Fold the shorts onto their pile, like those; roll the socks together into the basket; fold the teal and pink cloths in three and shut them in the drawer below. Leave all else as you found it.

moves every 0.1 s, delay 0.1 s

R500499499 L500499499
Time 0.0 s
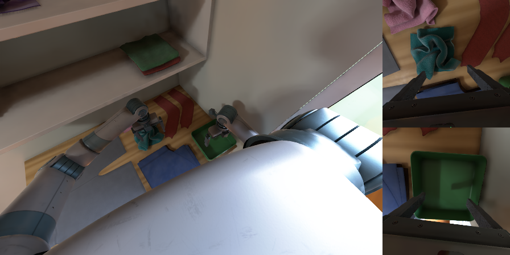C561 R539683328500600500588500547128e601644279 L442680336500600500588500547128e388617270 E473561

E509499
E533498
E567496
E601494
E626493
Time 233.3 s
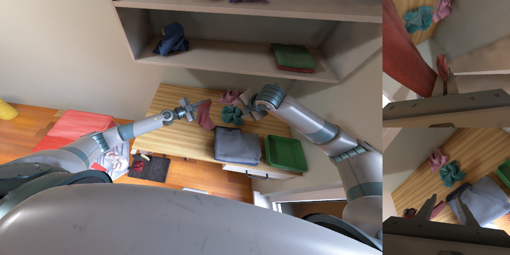C558 R565637362500587550558541429060e634602285 L528638381588503547459454579005e396627306 E510558

hold
hold
hold
hold
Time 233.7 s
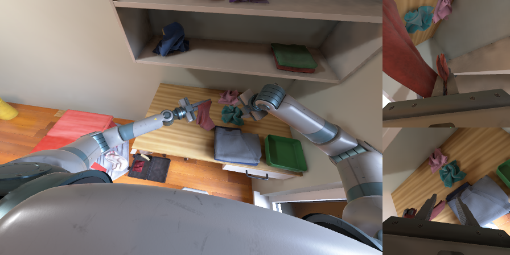C558 R565637362500587550558541429060e634602285 L528638381588503547459454579005e396627306 E510558

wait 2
L499499499513501506500
L499499499525501513500
L500499498534502518500
L500498498536501519500
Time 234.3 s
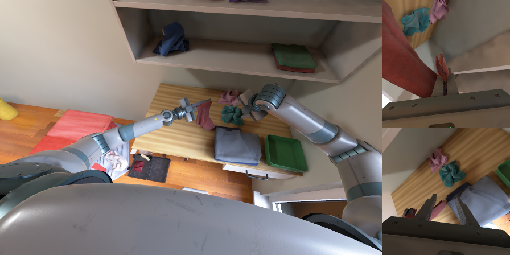C558 R565637362500587550558541429060e634602285 L528638381588503547463442573005e396628305 E510558

L500498498537502519500e504505496
L500498499537501519500e505508493
L500499499536501519500
L500499499536501519500
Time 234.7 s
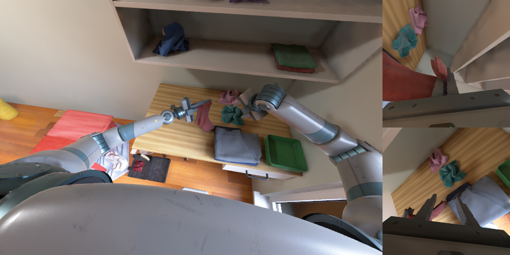C558 R565637362500587550558541429060e634602285 L528638381589503546482410540005e396628305 E510558

L500499498536501519500
L500498499537501519500
L500498498536501519500
L500498498536501519500
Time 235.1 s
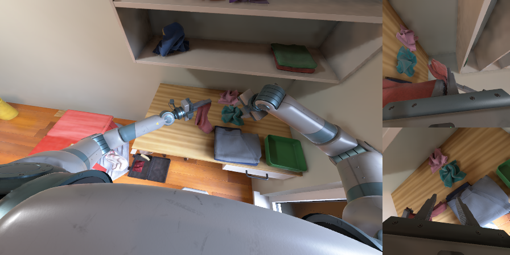C558 R565637362500587550558541429060e634603285 L528639381588503547505400497005e397629304 E510558

L500498498536501519500
L500498498537501519500
L500499499537501519500
L500499499536501519500
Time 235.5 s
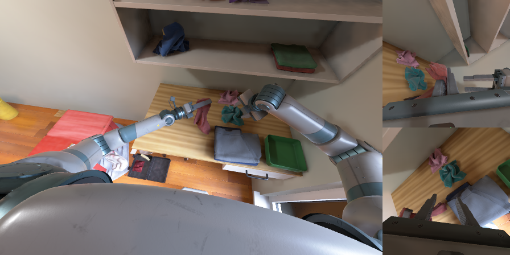C558 R565637362500587550558541429060e634603285 L528638381588503547527415456005e397629304 E510558

L500499499536501519500
L500498499536501519500
L500499498536501519500
L499499499536501519500
